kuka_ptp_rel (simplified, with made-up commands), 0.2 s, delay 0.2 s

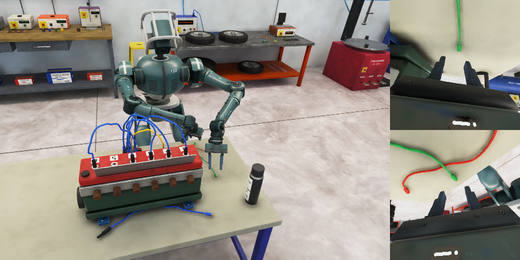R joints 85 -1 -104 72 126 -67 99, 360 142 55, -47 34 -82, -60 -80 1, 46. L joints 88 35 -106 81 66 -44 -136, 643 165 57, 55 -16 -82, 27 96 -1, 45. Torso joints 232. Base. Camera 1606 -260 954, -80 25 -54, 27 96 5

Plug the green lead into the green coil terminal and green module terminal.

R: PTP_REL {A1 0.08, A2 -1.00, A3 -2.14, A4 -0.69, A5 -0.27, A6 1.35, A7 -0.75}
R: GRIP(26.2)
L: PTP_REL {A1 -1.41, A2 -0.94, A3 -0.42, A4 -1.37, A5 -1.89, A6 0.51, A7 2.20}
L: GRIP(23.9)
